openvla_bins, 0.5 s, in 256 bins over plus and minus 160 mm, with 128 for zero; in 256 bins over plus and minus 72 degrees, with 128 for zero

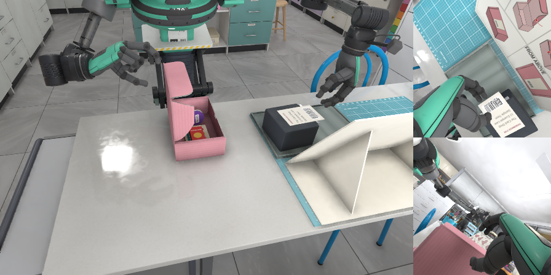R -145 -170 668, 83 37 42, 55 -71 -44, 57, tips 15 11 124, 24 83 125, 6 83 125, -10 40 66, -22 39 60. L 339 -114 757, -69 66 30, -66 -41 -63, 29, tips 15 -25 124, 24 -69 125, 6 -69 125, -10 -40 66, -22 -39 59. Base. Camera 1284, 2 -76 -65

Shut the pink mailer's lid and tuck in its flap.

128 128 128 128 128 128 152 128 128 128 128 128 128 128 128 128 128 128 128 128 128 128 128 128 128 128 128 128 156 128 153 128 123 102 128 127 149 97 128 128 128 128 128 128 128 128 128
